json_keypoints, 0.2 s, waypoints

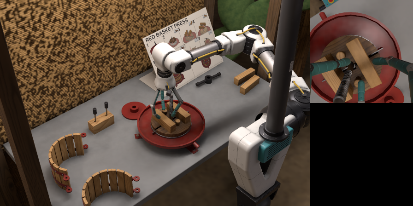R 521 -13 135, -3 2 -100, 86 51 -2, 53, tips 0 -33 199, 29 17 199, -28 16 200. Base. Camera -540 884 1422, 59 -47 -66, -63 -78 -1
{"arm": {"points": [524.6, -14.6, 255.1, 490.1, -31.4, 135.8, 552.4, 5.9, 134.6], "thumb": [0.0, -32.6, 199.4], "index": [28.6, 16.5, 199.3], "middle": [-28.3, 16.0, 199.6]}, "base": [0.0, 0.0, 0.000]}

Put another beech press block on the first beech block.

{"arm": {"points": [524.8, -12.3, 322.0, 489.7, -27.7, 202.7, 553.1, 7.4, 201.4], "thumb": [0.0, -31.9, 199.5], "index": [28.3, 16.5, 199.3], "middle": [-28.3, 16.5, 199.5]}, "base": [0.0, -0.1, 0.000]}
